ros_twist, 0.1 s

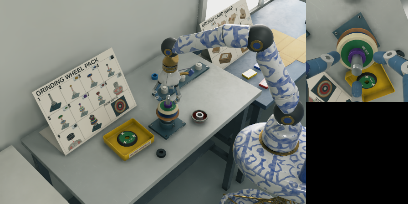R 535 23 1029, 1 0 -100, -6 100 0, 59, tips 0 -38 147, 32 19 147, -32 19 147. Base. Camera 155 1184 2140, 26 -68 -68, -93 -36 0

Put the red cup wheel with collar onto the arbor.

twist: {linear: {x: -0.052, y: -0.040, z: 0.117}, angular: {x: 0.00, y: 0.00, z: 0.00}}
gripper: {position: 0.086}
thumb: {thumb_x: 0.000, thumb_y: -0.012, thumb_z: 0.000}
index: {index_x: 0.014, index_y: 0.006, index_z: 0.001}
middle: {middle_x: 0.000, middle_y: 0.000, middle_z: 0.000}
cmd_vel: {linear: {x: 0.000, y: 0.000}, angular: {z: 0.00}}
